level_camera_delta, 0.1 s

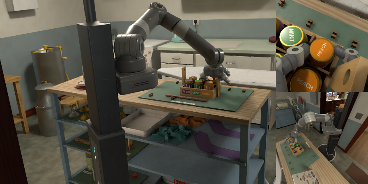R 414 543 1801, 14 67 73, 99 -1 -17, 42, tips 0 -34 175, 30 94 176, 0 32 178, -30 94 176. Base. Camera 645, -2 31 95, 100 8 0

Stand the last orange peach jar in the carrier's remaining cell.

R500500500500500500505t500497500i500500500m500503500r500500500 B500500500
